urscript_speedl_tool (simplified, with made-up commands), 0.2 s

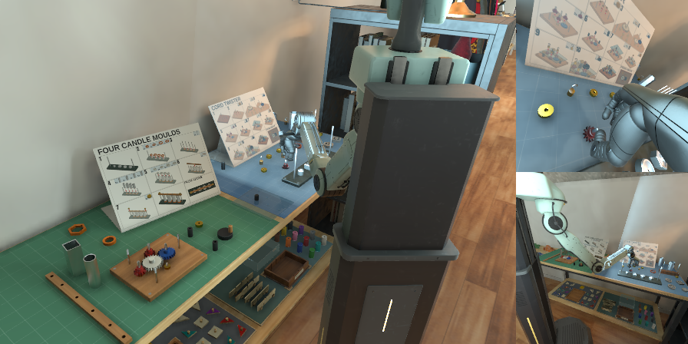R 155 772 1575, 0 100 0, -28 0 96, 13, tips 22 34 129, 23 79 131, 8 52 89, -13 48 80. Base. Camera 821, 1 47 88, 100 -3 0

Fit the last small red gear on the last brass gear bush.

speedl(in_tool([0.002, 0.000, -0.004, 0.01, 0.01, 0.01]), a=5)
rq_move(226)
set_thumb([0.000, 0.000, 0.000])
set_index([0.000, 0.000, 0.000])
set_middle([0.000, 0.000, 0.000])
set_ring([0.000, 0.000, 0.000])
set_base([0.000, 0.000, 0.00])
